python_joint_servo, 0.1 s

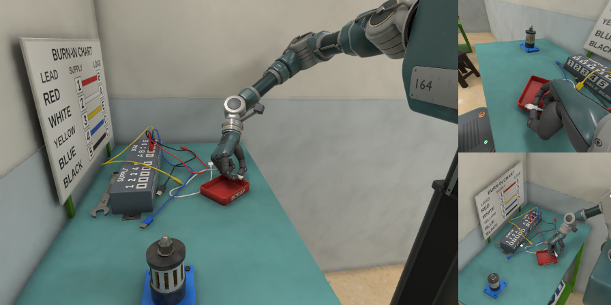R joints 30 81 -66 102 132 -39 -49, 367 -263 842, -30 37 -88, 76 65 1, 2, tips 18 34 106, 20 56 109, 7 46 62, -10 43 56, -22 42 51. Torso joints 740. Base. Camera 516 367 1194, -17 -91 -39, -98 17 4
arm.servo_j([0.524, 1.418, -1.152, 1.773, 2.301, -0.687, -0.856])
arm.gripper.move(0.002)
arm.move_thumb(0.018, 0.034, 0.106)
arm.move_index(0.020, 0.056, 0.109)
arm.move_middle(0.007, 0.046, 0.062)
arm.move_ring(-0.010, 0.043, 0.056)
arm.move_little(-0.022, 0.042, 0.051)
torso.move(0.740)
base.move(0.000, 0.000, 0.000)

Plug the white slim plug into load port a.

arm.servo_j([0.520, 1.410, -1.153, 1.763, 2.302, -0.686, -0.863])
arm.gripper.move(0.000)
arm.move_thumb(0.019, 0.041, 0.103)
arm.move_index(0.020, 0.049, 0.105)
arm.move_ring(-0.010, 0.043, 0.055)
arm.move_little(-0.021, 0.042, 0.051)
